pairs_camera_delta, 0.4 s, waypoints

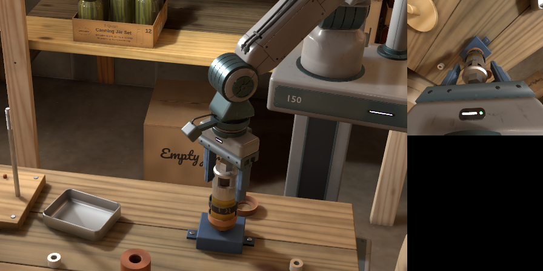R 40 92 1276, -5 86 52, -68 -41 61, 72. Base. Camera 879, 5 -85 -52

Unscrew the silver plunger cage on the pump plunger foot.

position x=+0 y=+0 z=+0 grip=-42 | base forward=+0 left=+0 turn_left=+0.0
